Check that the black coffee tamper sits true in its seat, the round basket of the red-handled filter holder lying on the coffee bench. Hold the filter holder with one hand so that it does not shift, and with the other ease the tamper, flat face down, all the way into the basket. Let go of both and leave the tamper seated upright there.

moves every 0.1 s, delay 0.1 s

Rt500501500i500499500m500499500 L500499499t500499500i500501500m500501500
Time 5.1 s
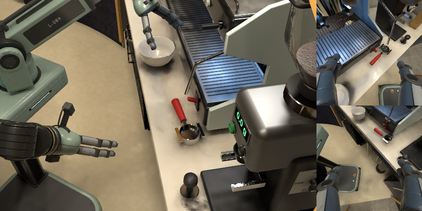C547 R453668380527576559592497461126t500425646i512574647m488574647e415631355 L503666488556573462446498416126t500575645i512426647m488426647e447631502

R505503499500502500500t500512500i500488500m500488500 L499503499501502500500t500488500i500512500m500512500
R512508499501506500500 L499509498501505501500
R524515498501511500500t500511499i500489499m500489499 L498518496503509501500t500489500i500511500m500511500
R534522498501515500500t500507499i500490499m500490499 L498527494504512502500t500492499i500511499m500511499
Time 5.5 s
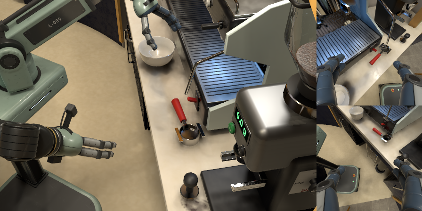C547 R456671380530575558590497457107t500437646i512562647m488562647e417633355 L502669487554574460442498418108t500564646i512438647m488438647e448633502

R544527498501519499500t500506500i500489500m500489500 L497535491505515501500t500494500i500511500m500511500
R549532498502522499500t500506500i500488500m500488500 L496542489506518501500t500494500i500511500m500511500
R553534498502524499500t500506500i500489500m500489500 L496546487507519500500t500494500i500512500m500512500
R554536498502525499500t500507500i500495500m500495500 L497548485507520499500t500493500i500512500m500512500
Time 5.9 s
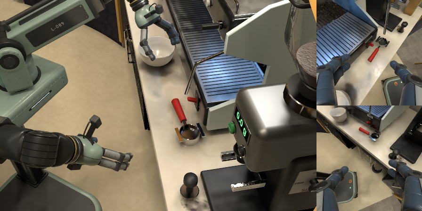C547 R472680379543574552578498437087t500444646i512549647m488549647e423641358 L501682484546577456428503431089t500556646i512450647m488450647e451641502

R555536499501526499500t500508500i500496500m500496500 L499549485507520498500t500492500i500511500m500511500
R554536500501526498500t500506500i500499500m500499500 L501551484507519496500t500492500i500505500m500505500
R554536501501526498500t500503500i500493500m500493500 L505552483508518494500t500491500i500503500m500503500
R552537502501525498500t500502500i500499500m500499500 L509553483509516492500t500491500
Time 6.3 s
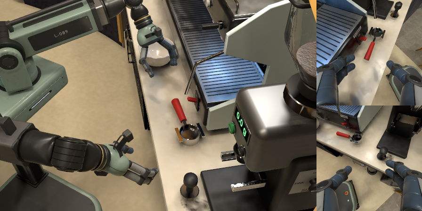C547 R488691379555573540560499420078t500451646i512546647m488546647e430648362 L501696480539579453416509446072t500548646i512459647m488459647e454650500

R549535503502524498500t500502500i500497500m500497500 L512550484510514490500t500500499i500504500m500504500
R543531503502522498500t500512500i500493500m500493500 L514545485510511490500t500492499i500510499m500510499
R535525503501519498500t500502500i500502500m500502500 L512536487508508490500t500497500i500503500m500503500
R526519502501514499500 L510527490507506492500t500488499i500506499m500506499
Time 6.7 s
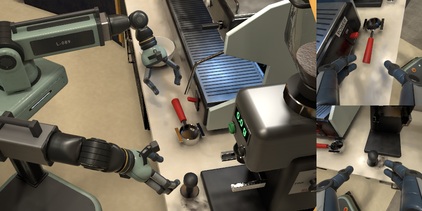C547 R504702379565572526537500407066t500457646i512540647m488540647e439659369 L505713474540579455411523462059t500542645i512465646m488465646e456663495

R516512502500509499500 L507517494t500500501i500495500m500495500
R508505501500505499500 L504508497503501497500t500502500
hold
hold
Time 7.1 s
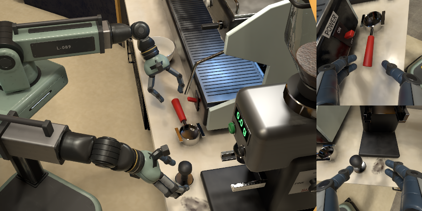C547 R509707380568571519527500404073t500454646i512545647m488545647e443663373 L507719473544579457411531466060t500540645i512462646m488462646e457669492

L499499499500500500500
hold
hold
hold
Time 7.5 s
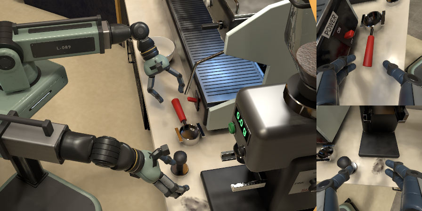C547 R509707380568571519527500404073t500454646i512545647m488545647e443663373 L507719472544579457411531466062t500540645i512461646m488461646e457669492

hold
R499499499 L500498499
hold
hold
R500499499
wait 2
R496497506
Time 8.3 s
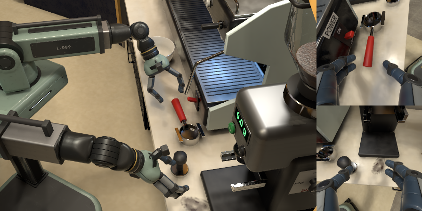C547 R509706379568571519527500404073t500454646i512545647m488545647e443663373 L507719472544579457411531466062t500540645i512461646m488461646e457669492

R492495515500501501500
R486493527500502501500
R483493535500503500500
R482495540500503499500
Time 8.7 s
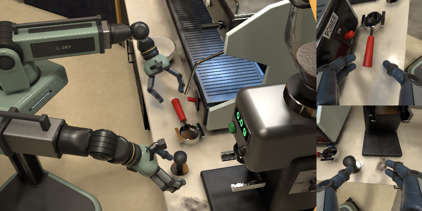C547 R507705385568571518526500403073t500454646i512545647m488545647e441662377 L507719472544579457411531466062t500540645i512461646m488461646e457669492

R485499540500503499500
R491503533501503500500
R497505524501503500500
R501504514
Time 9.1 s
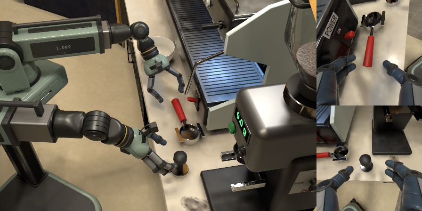C547 R502705398569571515522500402073t500454646i512545647m488545647e435662390 L507719472544579457411531466062t500540645i512461646m488461646e457669492

R501502507500501500500
hold
hold
hold
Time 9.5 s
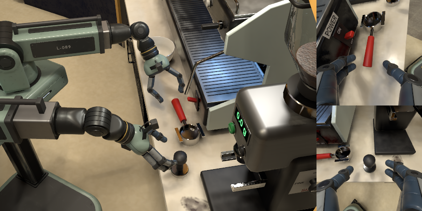C547 R503706400569571515521500402073t500454646i512545647m488545647e436663392 L507719472544579457411531466062t500540645i512461646m488461646e457669492

R505506500t500505500i500495500m500495500 L503506496t500495500i500505500m500505500
R511512502500501500500 L507513493
R517518503i500495500m500495500 L511519489t500495500
R520520504t500505500i500495500m500495500 L513521488500500499500t500495500i500505500m500505500
R519518504t500505500i500495500m500495500 L512520488t500495500i500505500m500505500
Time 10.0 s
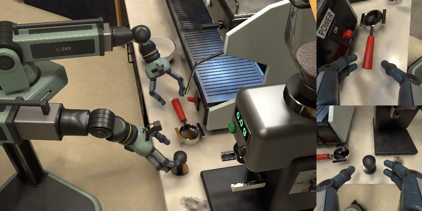C547 R506709400569571514520500402065t500458646i512541647m488541647e438665392 L509722471544579457411531466054t500536645i512465646m488465646e458671491

R516516503t500505500i500495500m500495500 L510517490t500495500
R511512502t500505500i500495500m500495500 L507513492t500495500i500504500m500504500
R508508501t500505500i500495500m500495500 L505509495t500495500i500504500m500504500
Rt500505500i500495500m500495500 Lt500495500i500504500m500504500
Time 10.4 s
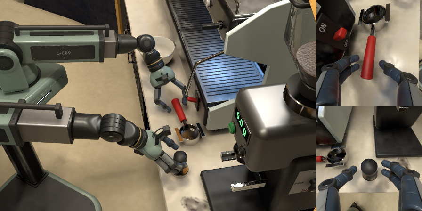C547 R511715401569571514520500402055t500464646i512536647m488536647e444670393 L513728467544579457411531466044t500531645i512470646m488470646e462676488

Rt500505500i500495500m500495500 Lt500496500i500504500m500504500
Rt500505500i500495500m500495500 L501502499t500496500i500504500m500504500
Rt500505500i500495500m500495500 Lt500496500i500504500m500504500
Rt500505500i500495500m500495500 Lt500496500i500504500m500504500
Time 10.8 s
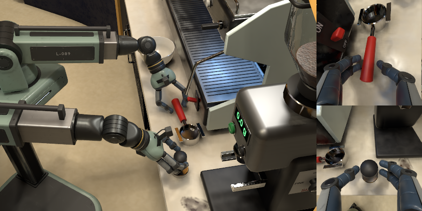C547 R512716402569571514520500402043t500469646i512530647m488530647e445671394 L513729467544579457411531466034t500525645i512474646m488474646e462677488

Rt500506500i500495500m500495500 Lt500496500i500504500m500504500
Rt500500499i500495500m500495500 Li500504500m500504500
Ri500495500m500499500 Lt500497500i500504500m500504500
Rt500505498i500498499m500497499 Lt500502500i500504500m500499500
Rt500513497i500495498m500494498 Li500504500
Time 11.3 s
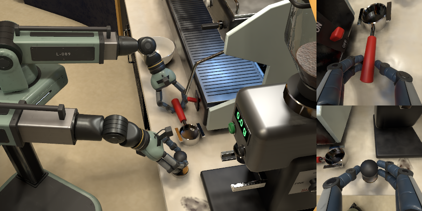C547 R512716402569571514520500402036t500471645i512524647m488526647e445671394 L513729466544579457411531466024t500521645i512480646m488478647e462677488

Rt500518495i500491497m500489497 Lt500498500i500501500m500503500
Rt500518495i500489497m500488497 Lt500491498i500505498m500508498
R500495500t500516495 Lt500486496i500509497m500512497
R500488501499499499500 Lt500486495i500510496m500511496
R502479507497498499500 Lt500491497i500507498m500508498
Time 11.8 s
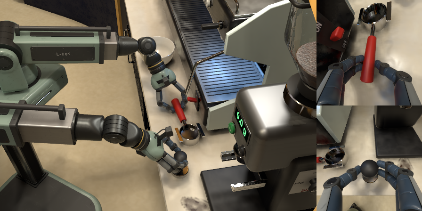C547 R512716402569571514520500402034t500474645i512525646m488526647e445671394 L513729467544579457411531466022t500519645i512481646m488479647e462677488

R503470516495496498500m500487496 Lt500490497i500508498m500509498
R506467530494495498500 Lt500491497i500507498m500508498
R509469544493494498500
R511477555493493498500
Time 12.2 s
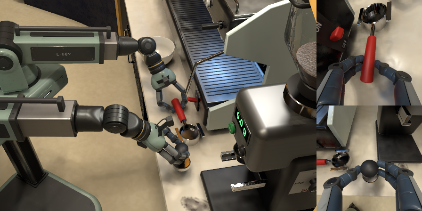C547 R514709406570570513523495403034t500474645i512525646m488526647e446665397 L513729467544579457411531466021t500519645i512481646m488480647e462677488

R513485561493493497500
R512493559493493497500
R511499552493494497500
R509503541494495498500
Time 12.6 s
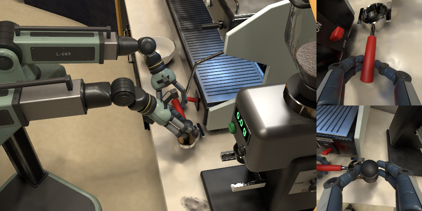C547 R518703425570570513530487406033t500474645i512524646m488526647e450661413 L513729467544579457411531466022t500519645i512481646m488480647e462677488

R506505529495496498500
R503504518497497499500
hold
hold
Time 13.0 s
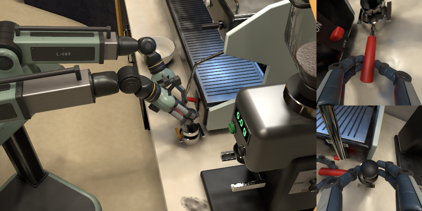C547 R521705437571569512535480409033t500474645i512524646m488526647e453663424 L513729467544579457411531466022t500519645i512481646m488480647e462677488

hold
hold
R500501500
R499503500
R499504501
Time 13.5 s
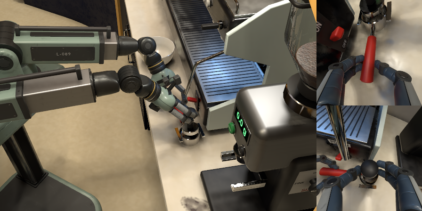C547 R521705437571569512536480409033t500474645i512524646m488526647e453663424 L513729467544579457411531466022t500519645i512481646m488480647e462677488

R499504501
R498502503 Lt500489496i500509497m500510496
R498501504 Lt500491497i500507498m500509497
R498500503501500501500
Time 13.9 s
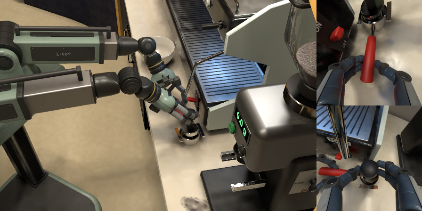C547 R521707438571569512535480409033t500474645i512524646m488526647e453664424 L513730467544579457411531466021t500519645i512481646m488480647e462677488

R499501500502500502500
R500502497505500503500
R501503495507500503500
R502504493509500503500
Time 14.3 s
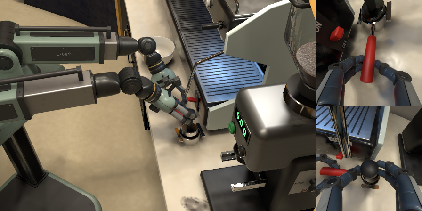C547 R521708438570570514536483408033t500474645i512525646m488526647e454665423 L513730467544579457411531466021t500519645i512481646m488480647e462677488

R502504491510500504500
R503504491510500504500
R503504491509500504500
R502504493507500502500
